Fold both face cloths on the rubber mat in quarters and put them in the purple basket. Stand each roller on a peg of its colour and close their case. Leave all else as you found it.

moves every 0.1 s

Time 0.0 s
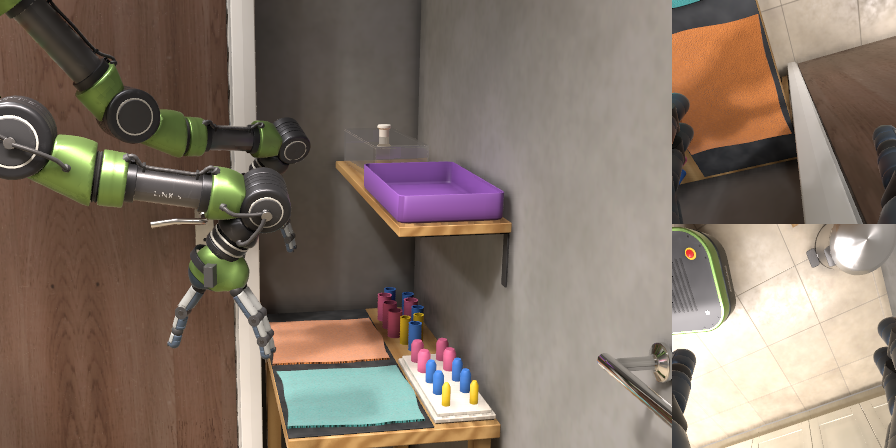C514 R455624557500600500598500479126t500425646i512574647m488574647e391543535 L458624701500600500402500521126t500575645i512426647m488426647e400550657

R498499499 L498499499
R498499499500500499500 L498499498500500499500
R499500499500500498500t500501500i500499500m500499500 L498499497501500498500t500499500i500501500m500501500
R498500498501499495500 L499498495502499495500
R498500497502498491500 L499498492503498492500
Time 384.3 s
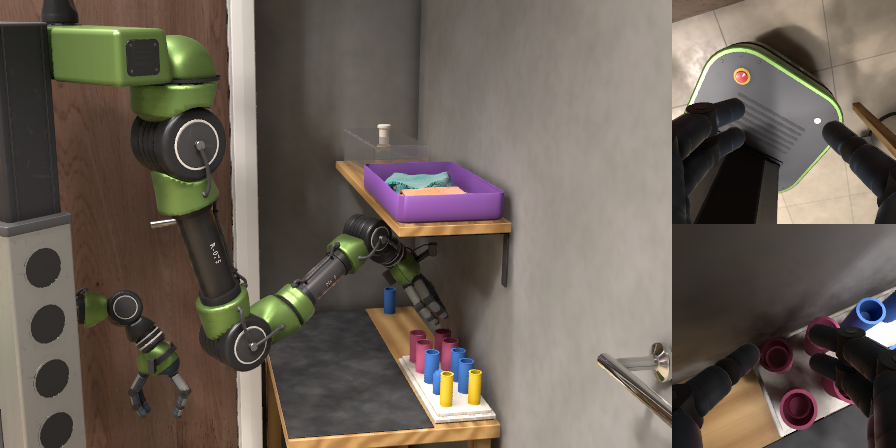C514 R552653676562578489484499401035t500474646i512526647m488526646e454644614 L406710676500600500598500481055t500537645i512464647m488464646e308638652

R489500545501482502500t500499500
R489501545501482502500
R489501545502482501500
R489501545502482501500
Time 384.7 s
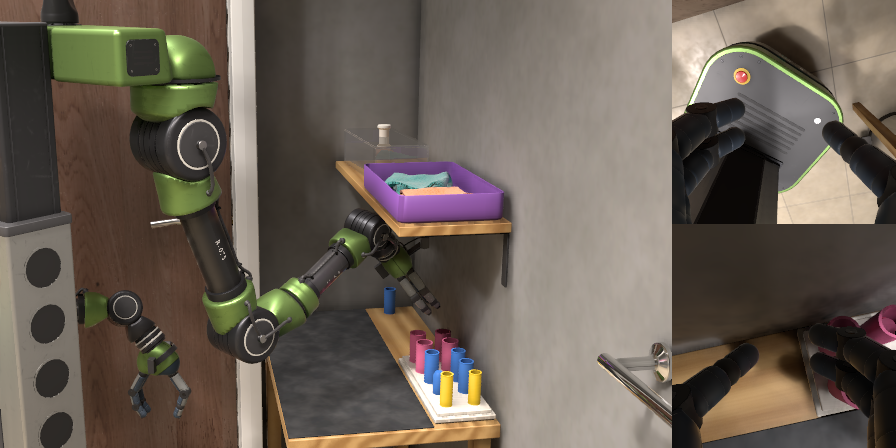C514 R549654693561579502505500400036t500473646i512526647m488526646e457642619 L406710676500600500598500481055t500537645i512464647m488464646e308638652

R488501545502482500500i500501500m500501500
R488500544502482499500
R488501544502482499500
R489501545503482498500
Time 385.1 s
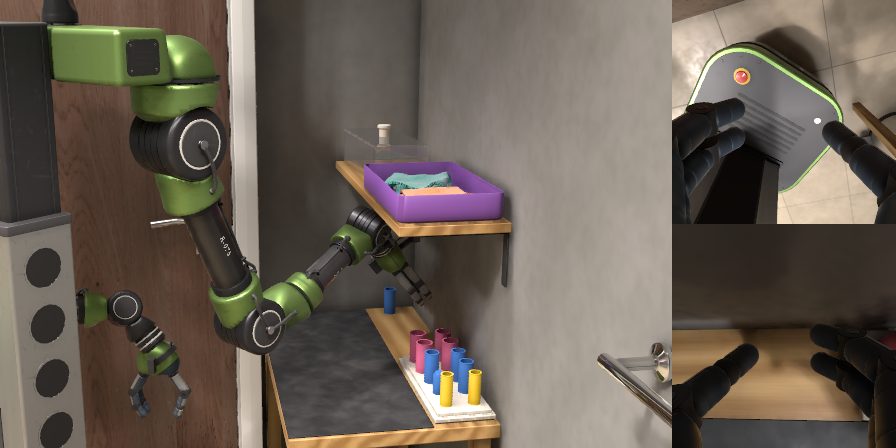C514 R545654709560579517526501403036t500473646i512527647m488527646e460640624 L406710676500600500598500481055t500537645i512464647m488464646e308638652

R489502545503482498500
R489502545503482497500
R489502544502482496500t500499500
R489503544502482495500
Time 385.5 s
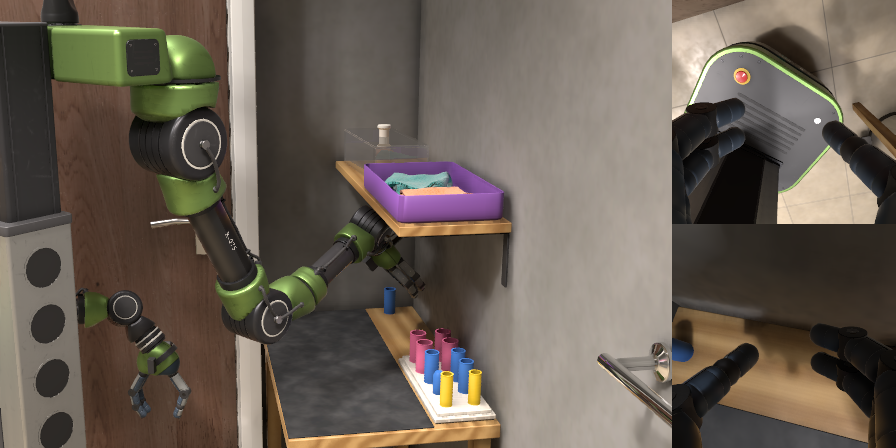C514 R542655725557576531545502411037t500473646i512527647m488527646e463637629 L406710676500600500598500481055t500537645i512464647m488464646e308638652

R488503545502483495500
R488503545502483495500
R489503545502483495500
R489503543502483495500
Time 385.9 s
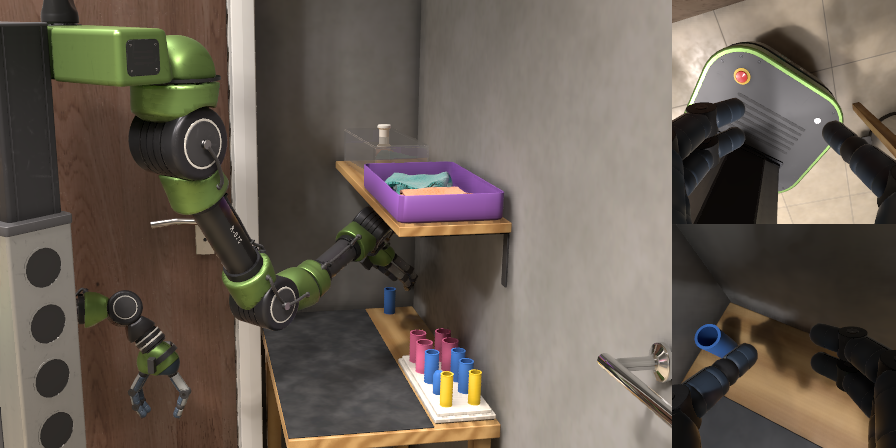C514 R538657741554572544563500422037t500472646i512527647m488527646e466633637 L406710676500600500598500481055t500537645i512464647m488464646e308638652

R490505541502484497500
R490506539502485498500
R491507536501486500500
R493510529501488500500
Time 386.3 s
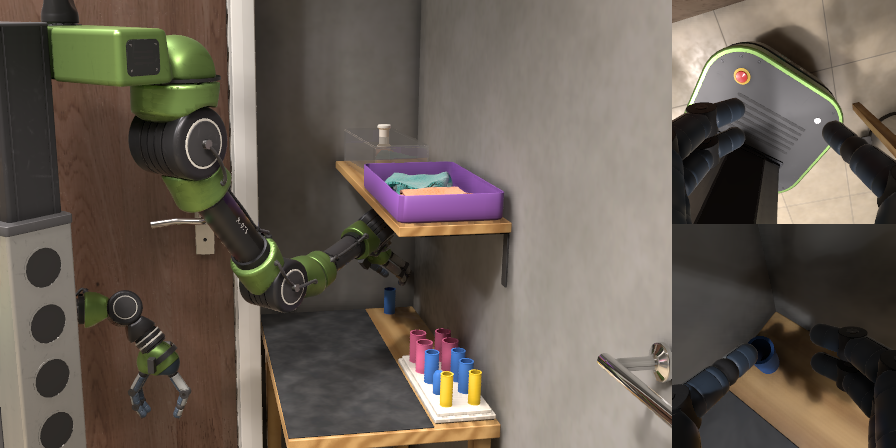C514 R535659755547569554576499435037t500472646i512527647m488527646e470627645 L406710676500600500598500481055t500537645i512464647m488464646e308638652

R494514522501490501500
R496519513
R498520506
R499520501500499500500
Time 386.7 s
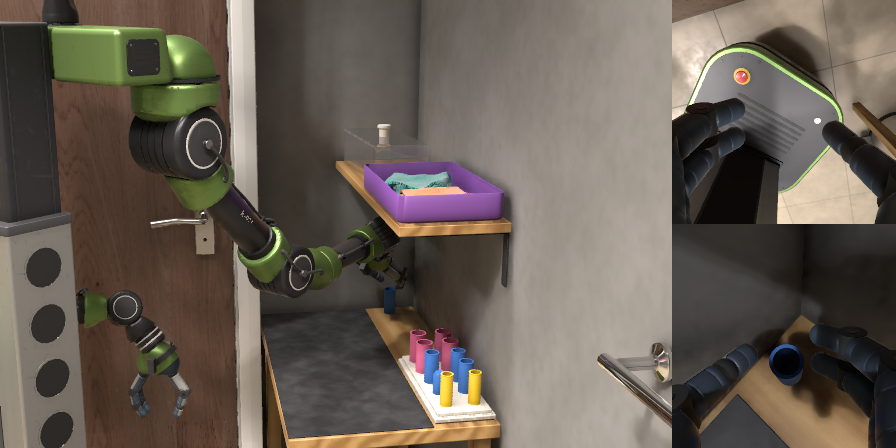C514 R533665762542570558581500441037t500472646i512527647m488527646e473623649 L406710676500600500598500481055t500537645i512464647m488464646e308638652

R500517499
R500515499
R499512499
R499508499
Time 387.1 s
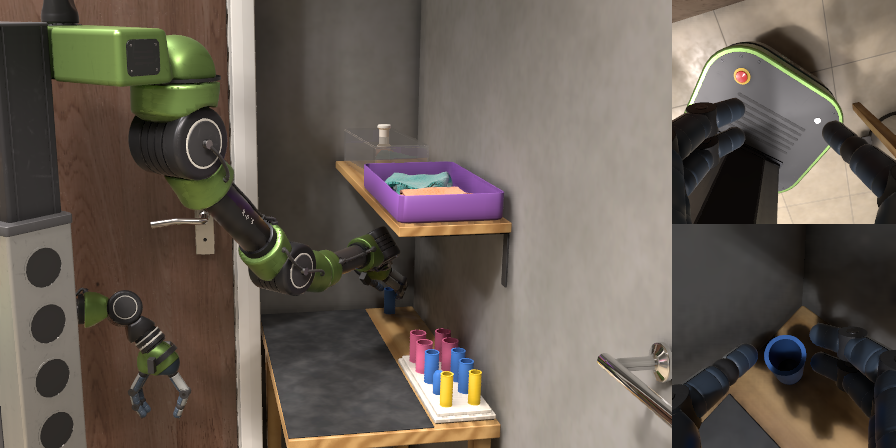C514 R533671762542569559581500442037t500472646i512527647m488527646e473622650 L406710676500600500598500481055t500537645i512464647m488464646e308638652

R499505499
hold
hold
hold
Rt500505500i500496500m500496500
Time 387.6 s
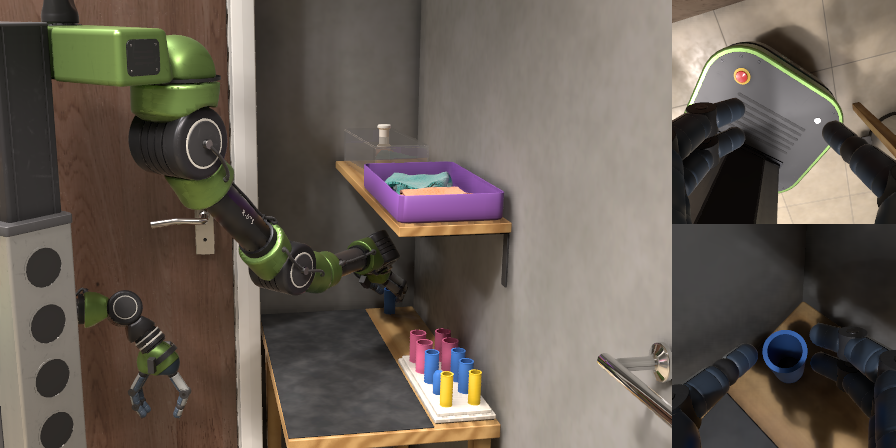C514 R533672762542569559581500442037t500472646i512527647m488527646e473622650 L406710676500600500598500481055t500537645i512464647m488464646e308638652

Rt500506500i500495500m500495500
Rt500506500i500495500
Rt500506500i500495500m500495500
Rt500506500i500495500m500495500
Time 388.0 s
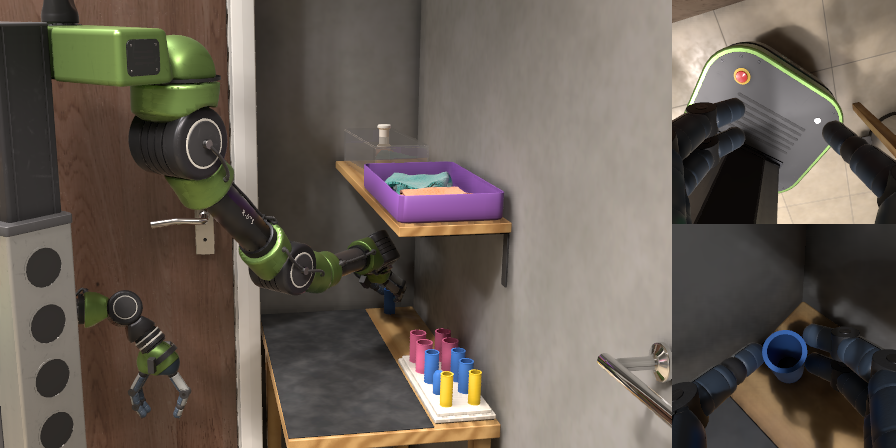C514 R533672762542569559581500442026t500478646i512521647m488522646e473622650 L406710676500600500598500481055t500537645i512464647m488464646e308638652

Rt500501500i500495500m500500501
Rt500502499i500499500m500499500
Rt500506498i500498499m500496499
Rt500510497i500496498m500493498
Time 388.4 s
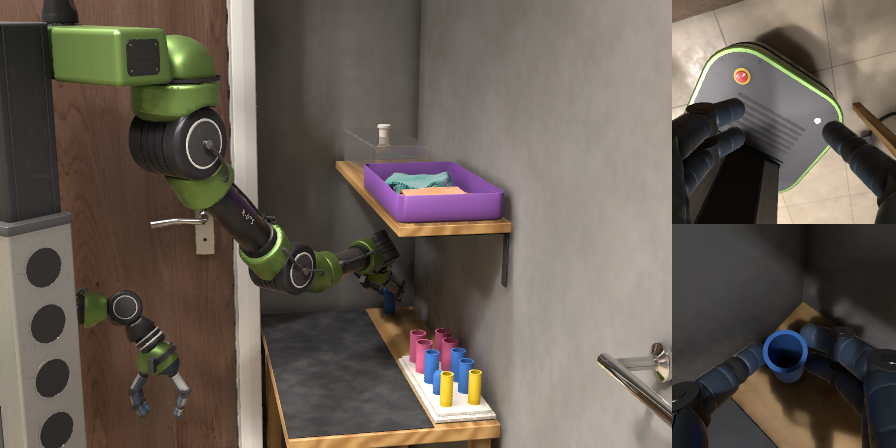C514 R533672762542569559581500442024t500480646i512520647m488522647e473622650 L406710676500600500598500481055t500537645i512464647m488464646e308638652

Rt500508497m500494498
Ri500495498
Rt500506498
Rm500493498
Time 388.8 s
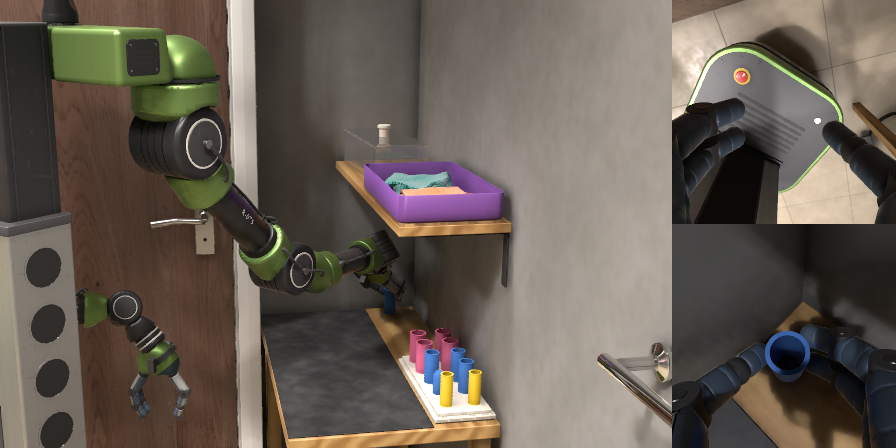C514 R533672762542569559581500442022t500481645i512520646m488522647e473622650 L406710676500600500598500481055t500537645i512464647m488464646e308638652

hold
hold
R500496499499500500500
R500493499
R500486498497501499500
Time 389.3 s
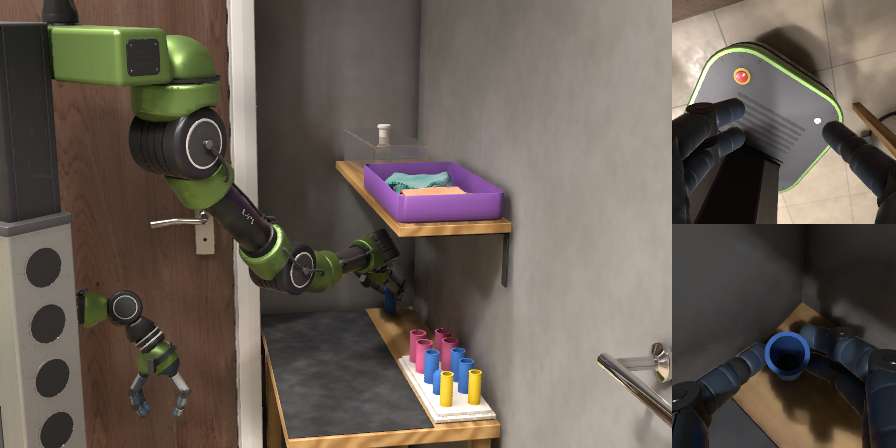C514 R533672762542570558581500442022t500481645i512520646m488522647e473622650 L406710676500600500598500481055t500537645i512464647m488464646e308638652

R499481496495502499500
R498476488494505499500
R498476478494509499500
R498479466496512499500
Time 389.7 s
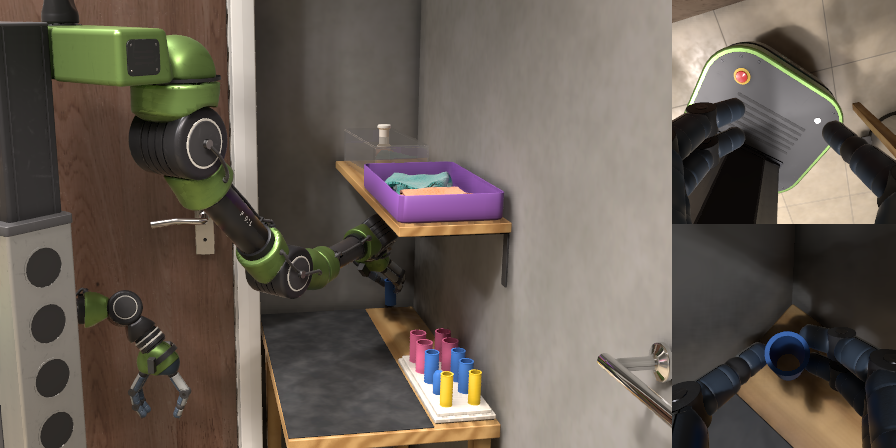C514 R533665758545573551578495438022t500481645i512519646m488522647e471624648 L406710676500600500598500481055t500537645i512464647m488464646e308638652

R498484458499514499500
R498488454501514499500t500507498i500495499m500492498
R498490453502515499500i500494498m500491497
R499491453502515500500t500508497
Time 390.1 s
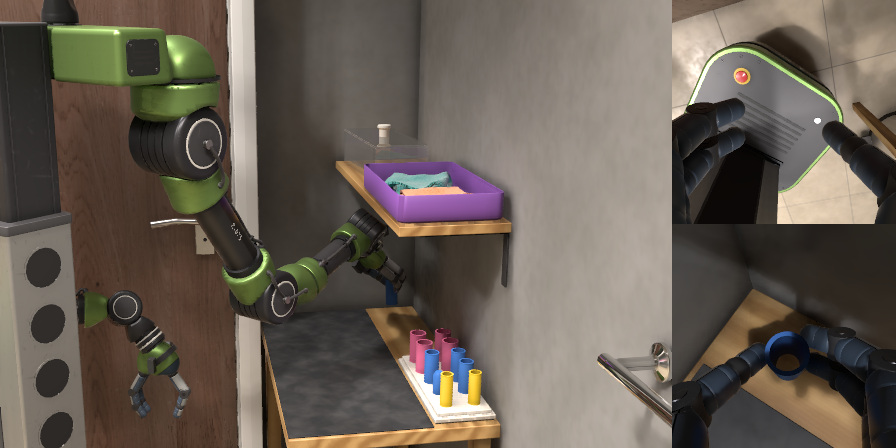C514 R533660743554573543567495426022t500481645i512519646m488521647e464634638 L406710676500600500598500481055t500537645i512464647m488464646e308638652

R499491452502516501500
R500490452502516501500
R500489453501517502500t500508498
R500489453500518502500
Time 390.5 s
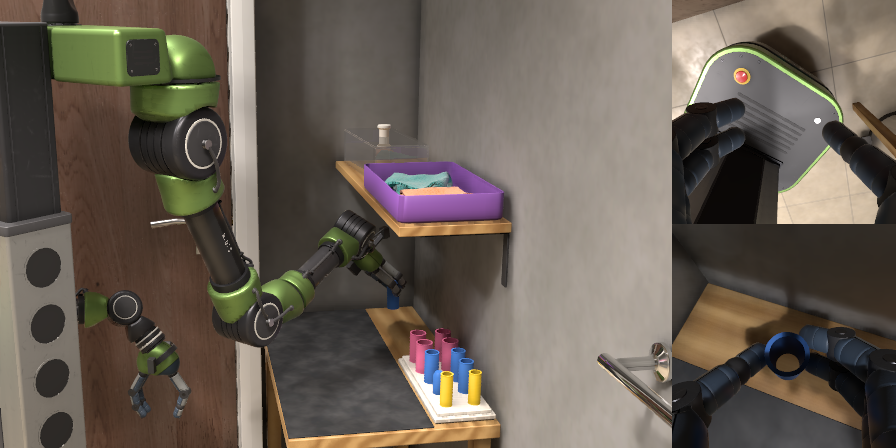C514 R533657727560573534552497415021t500481645i512519646m488521647e458640627 L406710676500600500598500481055t500537645i512464647m488464646e308638652

R500488454499519502500
R500488454499520501500
R501488454499521500500
R501489453499521500500
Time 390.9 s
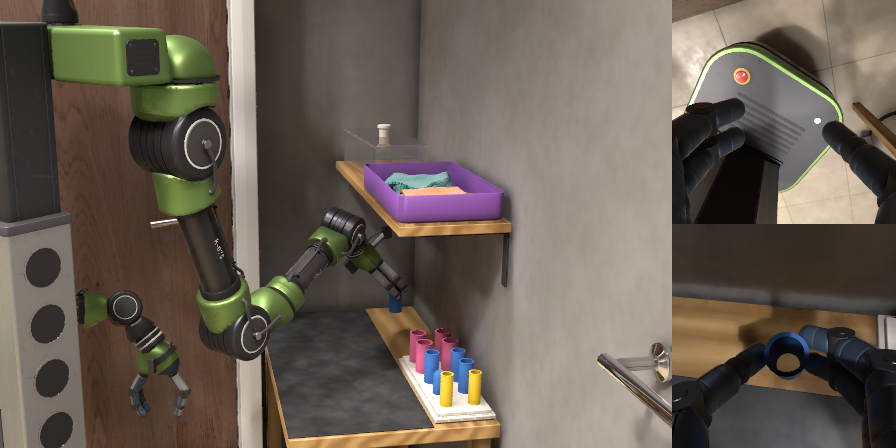C514 R533653711565574519531498405021t500481645i512519646m488521647e453643620 L406710676500600500598500481055t500537645i512464647m488464646e308638652

R502490453499522499500
R503492453499522498500
R504493454499522497500
R505495453500521497500
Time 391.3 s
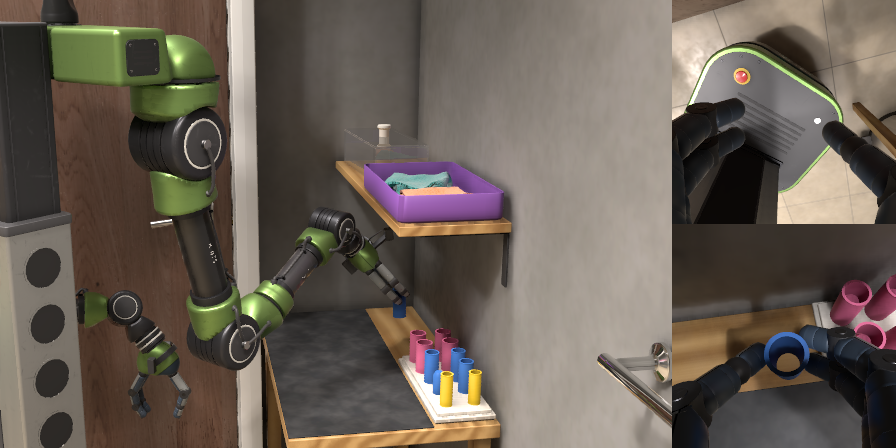C514 R534650694568573502506497400021t500481645i512519646m488521647e448645614 L406710676500600500598500481055t500537645i512464647m488464646e308638652

R507496453500521497500
R508498453500521498500
R508499453500522499500
R509498454500522500500
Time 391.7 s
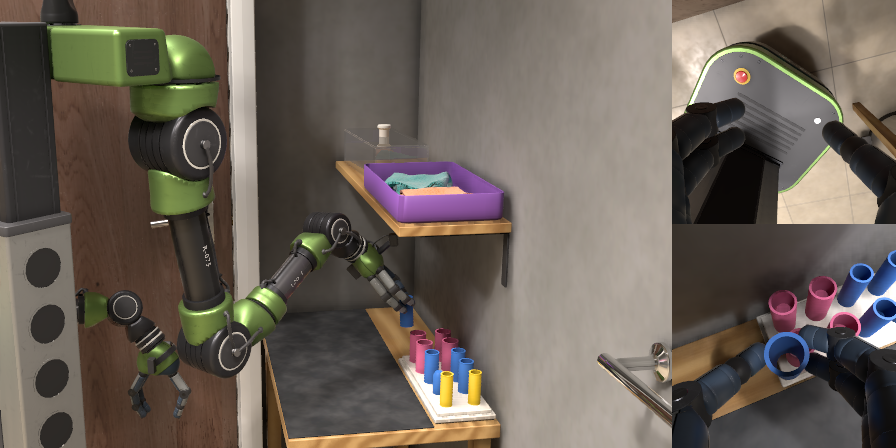C514 R536650678568572485481497402021t500481645i512519646m488521647e445646610 L406710676500600500598500481055t500537645i512464647m488464646e308638652

R509499453500522501500
R509499453499522501500t500507497i500496499
R509499453499521500500t500506498m500492497
R510499453499521500500t500507498
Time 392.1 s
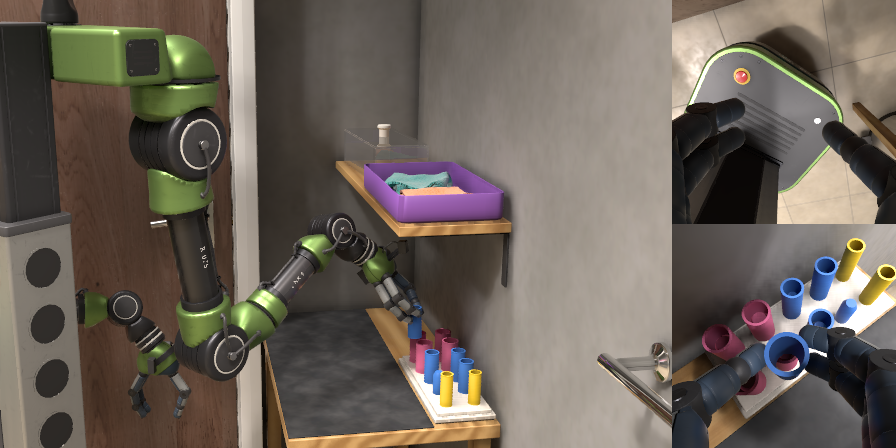C514 R539649662561572468457497410021t500481645i512519646m488521646e444647607 L406710676500600500598500481055t500537645i512464647m488464646e308638652

R512499454500520500500t500508498i500495499m500491497
R514499456500518500500t500507498m500492498
R515500459500516499500t500508497m500491497
R514501464499513499500t500507498i500496499m500492498
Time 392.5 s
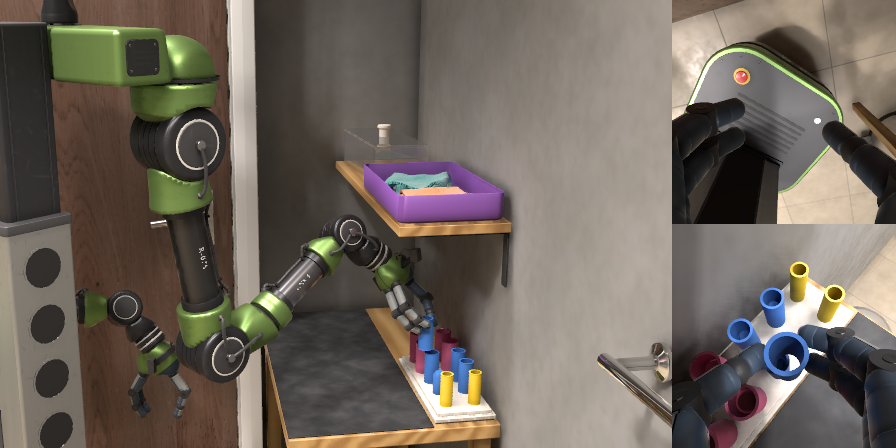C514 R544650646553572456438497421021t500481645i512519646m488521646e445647606 L406710676500600500598500481055t500537645i512464647m488464646e308638652

R513503470499511500500t500505498i500497499m500493498
R510507478500507500500t500505499
R508510485500505500500
R504510491
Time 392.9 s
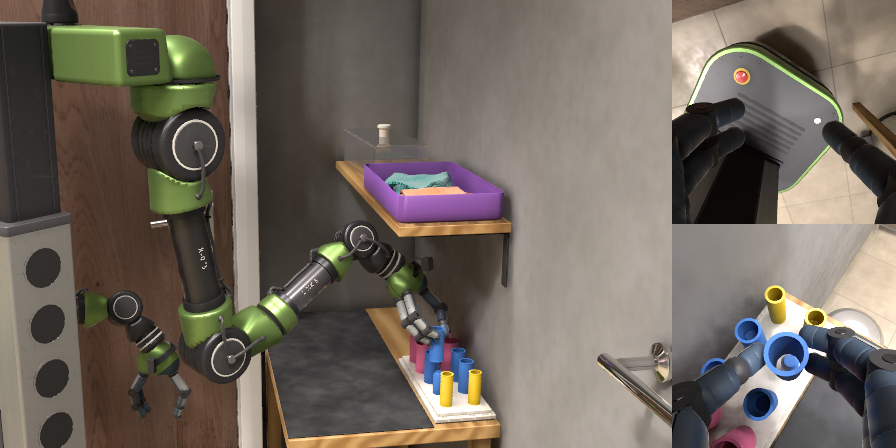C514 R548652637548572450430497428022t500481646i512519646m488521646e446647606 L406710676500600500598500481055t500537645i512464647m488464646e308638652

R503507495
hold
R500501499
hold
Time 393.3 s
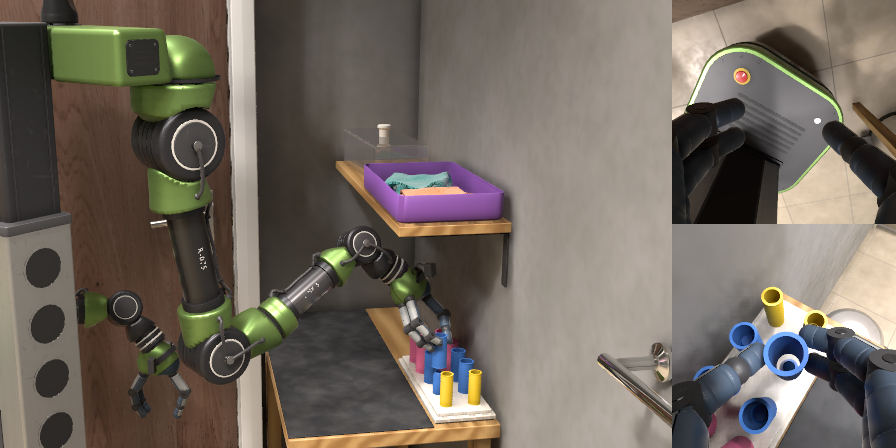C514 R549654636547572450430497429022t500481646i512519646m488521646e445647605 L406710676500600500598500481055t500537645i512464647m488464646e308638652

hold
R499501499501500500500
R499502499502500500500
R499506498503500501500
R499510497504500501500
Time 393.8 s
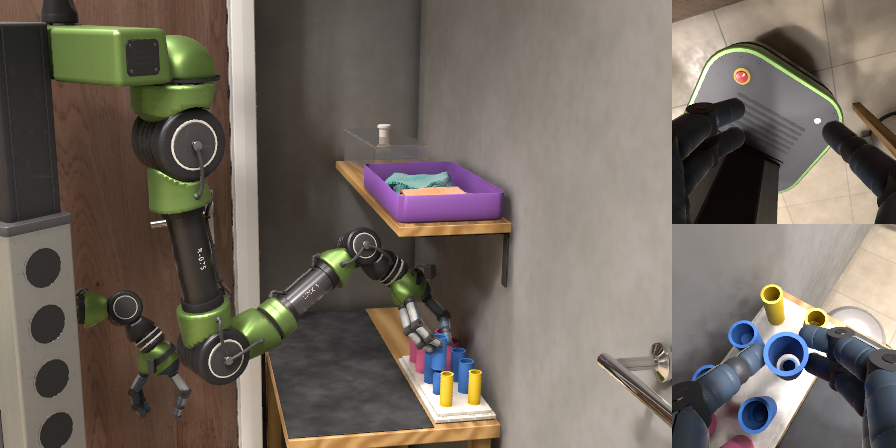C514 R548655636547573451430498429022t500481646i512519646m488521646e445647605 L406710676500600500598500481055t500537645i512464647m488464646e308638652

R499514497
R499517498
R499518499
R499518500
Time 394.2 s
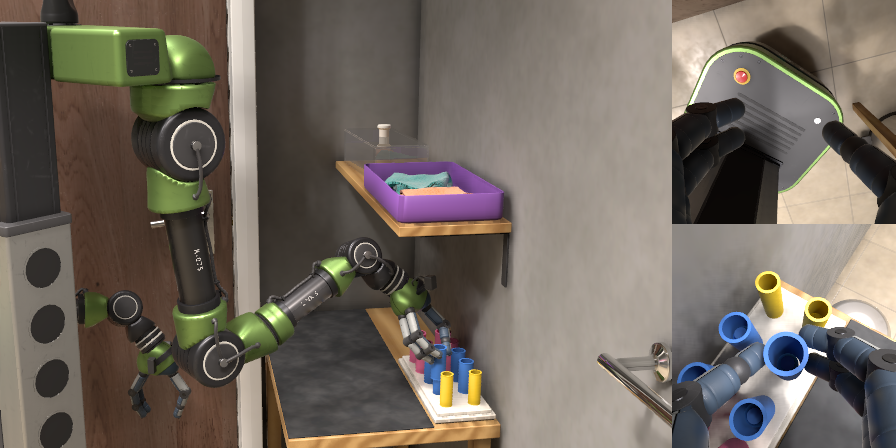C514 R548660636547575453430499429022t500481646i512519646m488521646e443647603 L406710676500600500598500481055t500537645i512464647m488464646e308638652

R499516500
R499514499
R499511499
R499507499
